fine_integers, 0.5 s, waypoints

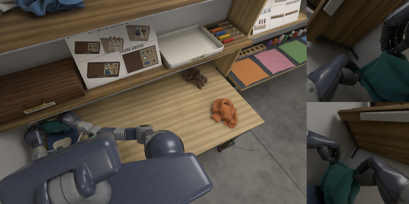R 598 209 182, 66 59 -47, 39 28 88, 0, tips 21 47 123, 21 63 127, 3 55 126, -13 49 122, -27 51 109. L 597 334 184, 89 5 -46, -46 -2 -89, 0, tips 17 -47 122, 16 -61 126, 3 -54 125, -12 -50 122, -28 -52 109. Base. Camera -54 -115 1063, 50 -22 -84, -42 -91 -1
59824,20934,18215,10388,21668,13238,0,2140,4657,12294,2054,6286,12711,346,5455,12575,-1258,4877,12198,-2717,5138,10935,59743,33406,18361,-15865,15061,-9103,0,1729,-4692,12155,1648,-6142,12635,334,-5420,12519,-1214,-4980,12158,-2773,-5158,10922,0,0,0

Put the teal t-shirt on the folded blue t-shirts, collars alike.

50464,20885,10862,11366,23169,11447,0,2031,7807,10375,1958,3623,11605,489,4379,11996,-1258,4960,12196,-2709,5135,10936,50349,33447,10929,-17265,16350,-7879,0,1955,-7439,10558,1980,-3639,11622,497,-4489,12016,-1215,-4974,12159,-2765,-5155,10923,-1,6,1
